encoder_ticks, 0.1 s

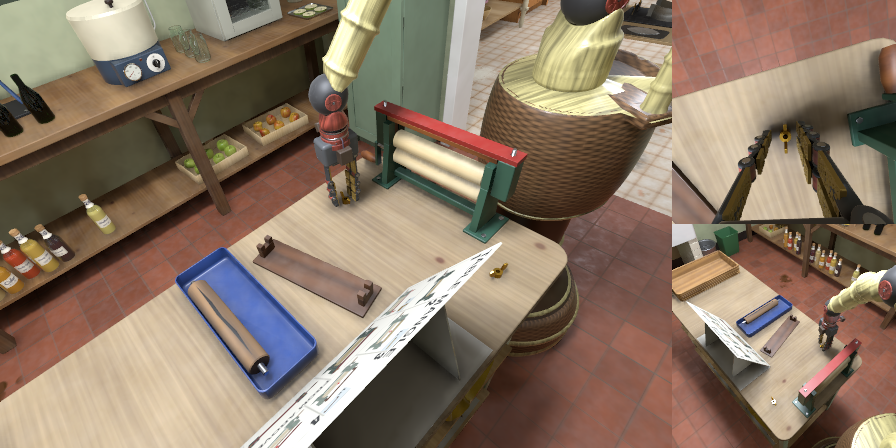R joints -3 31 35 82 0 33 -104, 626 34 27, -1 0 -100, -96 -29 1, 40. Torso joints 254. Base. Camera 731 748 659, -7 -70 -71, -97 22 -12
2013,2396,2446,2977,2053,2426,863,40,254,0,0,2048

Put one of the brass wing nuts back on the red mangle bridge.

2012,2398,2449,2978,2052,2417,864,40,254,0,0,2048
